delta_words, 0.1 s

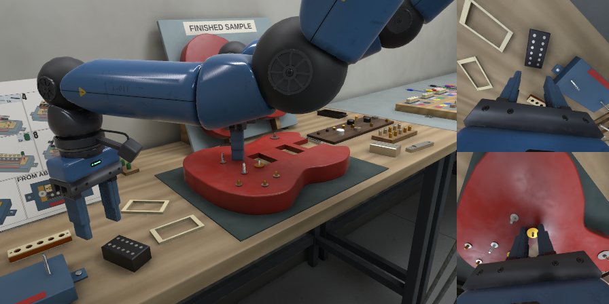R 10 279 742, 0 100 0, 9 0 100, 22. L -227 281 459, 0 100 0, -50 0 -86, 48. Base. Camera 340, -2 35 94, 100 5 0

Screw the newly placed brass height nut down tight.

R away 1 ccw 1 open 15 L right 0 B500500500
